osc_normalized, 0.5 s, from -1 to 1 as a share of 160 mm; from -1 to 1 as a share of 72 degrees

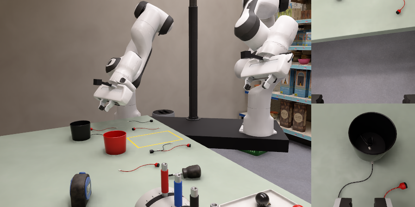R 494 -304 959, 58 -35 -73, -52 -86 0, 22. L 546 292 1064, 47 -41 -78, -81 -56 -19, 80. Camera 1581 180 1223, -95 -23 -21, -23 97 -3

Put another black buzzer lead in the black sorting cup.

[-0.553, 0.463, -0.038, -0.016, -0.019, -0.083, 0.45, -0.001, 0.001, 0.000, 0.000, 0.000, 0.000, -1.00]
